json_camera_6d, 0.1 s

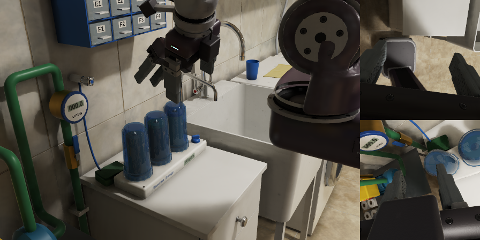R -91 -114 971, -61 63 49, 66 7 75, 48. L 21 -77 674, -2 64 77, 64 -58 50, 94. Camera 655, -3 -91 -42
{"right": {"position": [-0.091, -0.114, 0.971], "rotation": [-0.434, -0.778, 0.454, 0.662, 0.067, 0.747], "gripper": 0.048}, "left": {"position": [0.021, -0.077, 0.674], "rotation": [-0.769, -0.501, 0.397, 0.639, -0.583, 0.502], "gripper": 0.094}}

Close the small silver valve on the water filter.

{"right": {"position": [-0.109, -0.110, 0.972], "rotation": [-0.438, -0.840, 0.321, 0.572, 0.016, 0.820], "gripper": 0.048}, "left": {"position": [0.021, -0.077, 0.674], "rotation": [-0.769, -0.502, 0.396, 0.639, -0.583, 0.502], "gripper": 0.094}}
